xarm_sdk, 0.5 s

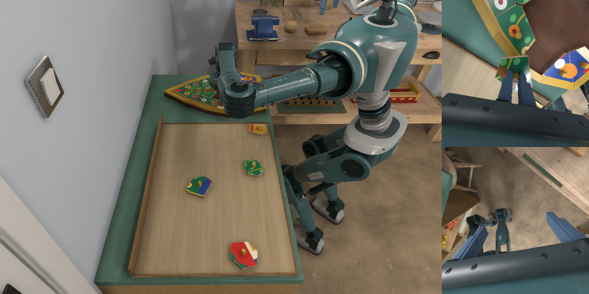R 356 -323 290, 0 0 -100, 0 -100 0, 110. L 402 321 95, 0 0 -100, -40 -91 0, 11. Base. Camera -256 1040 801, 49 -51 -71, -73 -69 0
right.set_servo_cartesian([355.9, -322.9, 290.0, 179.9, -0.1, 0.0])
right.set_gripper_position(850)
left.set_servo_cartesian([402.0, 321.2, 94.8, 179.7, -0.1, -23.9])
left.set_gripper_position(87)
base.move(0.0, 0.0, 0.0)

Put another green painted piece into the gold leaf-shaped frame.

right.set_servo_cartesian([355.9, -323.0, 289.9, 180.0, 0.0, 0.0])
left.set_servo_cartesian([502.1, 222.7, 87.9, 179.7, -0.4, -16.9])
left.set_gripper_position(2)
base.move(-0.1, 0.0, 0.0)
